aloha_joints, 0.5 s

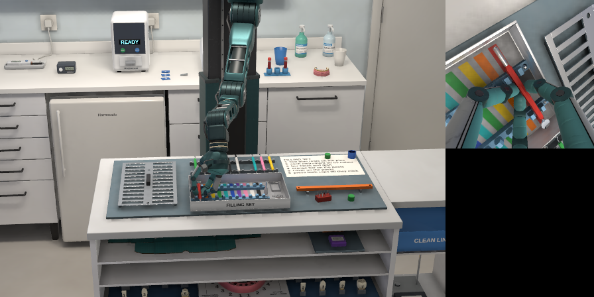R joints 28 43 55 9 -67 126, 586 -311 34, -10 -37 -92, -94 -27 21, 7, tips 0 -10 151, 14 8 154, -9 5 151. Torso joints 715. Base. Camera 2624 -856 1139, -87 26 -41, 29 96 0
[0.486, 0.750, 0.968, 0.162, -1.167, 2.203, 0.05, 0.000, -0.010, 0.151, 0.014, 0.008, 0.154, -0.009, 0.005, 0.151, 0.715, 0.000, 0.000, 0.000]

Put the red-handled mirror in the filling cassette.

[0.486, 0.751, 0.960, 0.163, -1.159, 2.202, 0.13, 0.000, -0.018, 0.154, 0.019, 0.012, 0.154, -0.017, 0.010, 0.151, 0.715, 0.000, 0.000, 0.000]
